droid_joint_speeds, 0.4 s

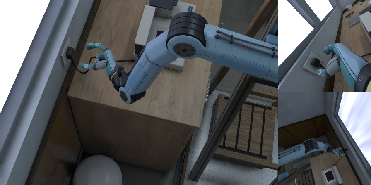R joints 90 74 5 92 41 -73 70, 99 -816 178, 1 -98 -20, -100 -1 -1, 66, tips 15 7 124, 24 89 125, 6 88 125, -10 41 62, -22 40 57. Torso joints 879. Camera 768 -522 1379, -43 -5 -90, -23 97 6

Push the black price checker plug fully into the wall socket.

[0.00, -0.07, -0.01, 0.21, -0.02, -0.10, 0.10, 0.24, 0.000, 0.000, 0.000, 0.000, -0.005, 0.000, 0.000, 0.000, 0.000, 0.000, 0.000, 0.006, 0.004, -0.004, 0.004, 0.000]
